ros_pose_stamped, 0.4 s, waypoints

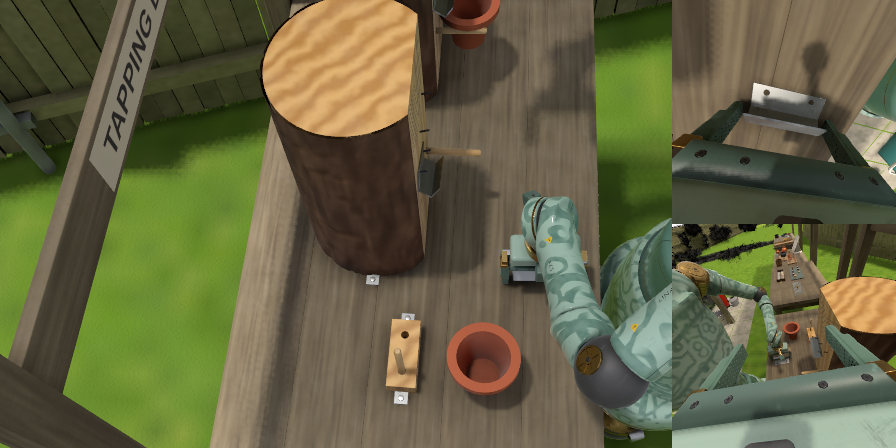R 464 -96 532, -17 91 -37, 98 20 5, 110. L 327 179 20, 0 -1 -100, -98 -22 1, 110. Base. Camera 320 789 1384, 25 -41 -88, -95 -28 -14
right_pose: {position: {x: 0.4642, y: -0.0960, z: 0.5324}, orientation: {x: -0.512, y: -0.651, z: -0.368, w: 0.422}}
right_gripper: {position: 0.1100}
left_pose: {position: {x: 0.3274, y: 0.1789, z: 0.0200}, orientation: {x: 0.781, y: -0.624, z: 0.000, w: 0.004}}
left_gripper: {position: 0.1100}
base: {forward: 0.0000, left: 0.0000, turn_left: 0.000}

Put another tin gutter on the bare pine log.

right_pose: {position: {x: 0.4643, y: -0.0960, z: 0.5324}, orientation: {x: -0.512, y: -0.651, z: -0.368, w: 0.422}}
left_pose: {position: {x: 0.3276, y: 0.1787, z: 0.0164}, orientation: {x: 0.781, y: -0.625, z: 0.002, w: 0.002}}
